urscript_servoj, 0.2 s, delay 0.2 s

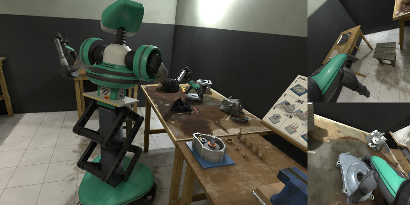R joints 57 7 -13 56 -22 -103 89, 635 -316 25, 0 2 -100, 1 -100 -2, 96, tips 16 -20 119, 20 113 118, 4 114 123, -13 112 118, -28 107 100. L joints 5 50 79 90 59 -115 -44, 241 677 226, 0 0 -100, -100 0 0, 96, tips 15 12 123, 21 -106 124, 4 -106 125, -13 -107 122, -28 -104 102. Torso joints 200. Base. Camera -838 -746 581, 81 44 -39, 50 -86 6
servoj([0.9933, 0.1199, -0.2311, 0.9847, -0.3885, -1.7974, 1.5508]) # right
rq_move(0) # right
set_thumb([0.016, -0.020, 0.119]) # right
set_index([0.020, 0.113, 0.118]) # right
set_middle([0.004, 0.114, 0.123]) # right
set_ring([-0.013, 0.112, 0.118]) # right
set_little([-0.028, 0.107, 0.100]) # right
servoj([0.0854, 0.8744, 1.3770, 1.5732, 1.0248, -2.0096, -0.7630]) # left
rq_move(0) # left
set_thumb([0.015, 0.012, 0.123]) # left
set_index([0.021, -0.106, 0.124]) # left
set_middle([0.004, -0.106, 0.125]) # left
set_ring([-0.013, -0.107, 0.122]) # left
set_little([-0.028, -0.104, 0.102]) # left
set_torso([0.200])
set_base([0.000, 0.000, 0.0000])

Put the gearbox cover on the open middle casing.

servoj([1.0017, 0.1266, -0.2284, 1.0297, -0.3905, -1.8410, 1.5235]) # right
set_thumb([0.011, 0.007, 0.125]) # right
set_index([0.022, 0.106, 0.121]) # right
set_middle([0.004, 0.092, 0.127]) # right
set_ring([-0.013, 0.108, 0.119]) # right
set_little([-0.028, 0.108, 0.100]) # right
servoj([0.0849, 0.8735, 1.3779, 1.5731, 1.0246, -2.0096, -0.7640]) # left
set_base([0.000, 0.000, -0.0001])
